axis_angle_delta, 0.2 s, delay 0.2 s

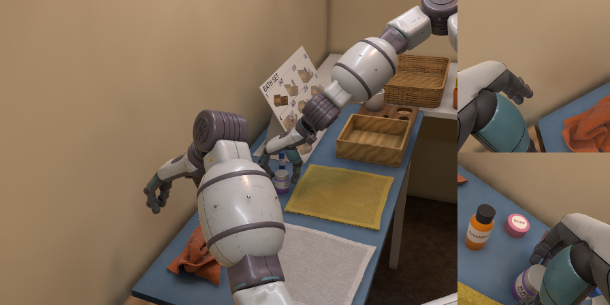R 764 -253 855, -1 1 -100, 100 1 -1, 56, tips 22 20 153, 30 96 154, 6 96 154. L 837 185 1034, 0 0 -100, -100 0 0, 119, tips 22 14 152, 30 -130 154, 6 -130 154. Camera 343 943 1693, 38 -77 -50, -91 -40 -8

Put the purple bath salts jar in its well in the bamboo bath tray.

right position: 0.0 0.0 0.0; gripper: 4.0; thumb: 0.0 0.8 -0.1; index: 0.0 -0.8 0.0; middle: 0.0 -0.7 0.0
left position: 0.0 0.0 0.0
